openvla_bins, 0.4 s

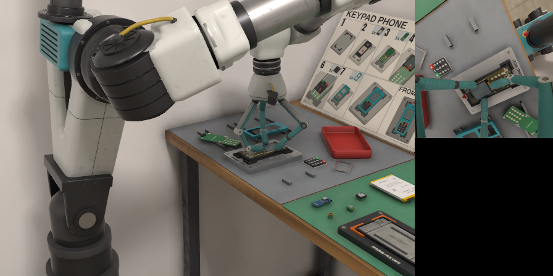R 138 44 1272, 5 92 39, -89 -13 44, 33, tips 0 -23 167, 18 10 166, -21 13 168. Camera 537, -1 -92 -39

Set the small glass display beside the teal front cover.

133 113 129 128 105 119 27 128 128 128 128 128 128 128 127 127
